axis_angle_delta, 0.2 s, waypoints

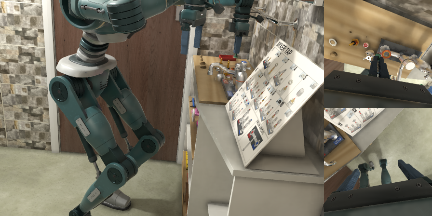R 397 -126 969, 0 0 -100, 0 -100 0, 110. L 470 267 899, 1 0 -100, 44 -90 0, 4. Base. Camera 751 -1168 1204, -36 85 -38, 91 41 7

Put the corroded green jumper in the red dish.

right position: 0.0 0.0 0.0
left position: -2.0 5.1 0.1; rotation: -0.11 -0.16 -0.98 0.5; gripper: 0.0
